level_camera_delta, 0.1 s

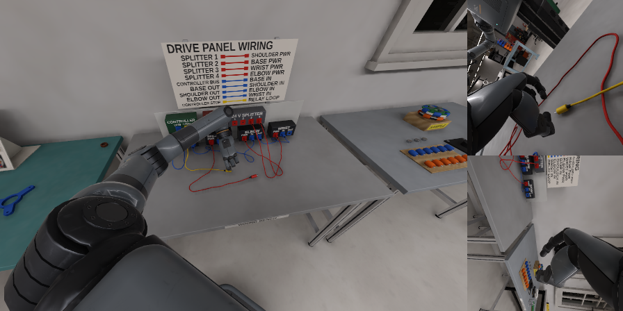R 577 315 130, 68 63 37, -33 -19 93, 17, tips 16 23 123, 26 69 125, 6 44 75, -13 40 67. L -12 548 501, 26 97 -2, -21 7 98, 15, tips 17 -24 107, 26 -68 109, 6 -44 74, -13 -40 66. Base. Head 30 44. Camera 597, 0 70 72, 100 0 0

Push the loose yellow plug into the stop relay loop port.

R500500500500500500501t500500500i500500500m500500500r500500500 L492520500497499500497t500498500i500503500m500500500r500500500 B500500500 E499500
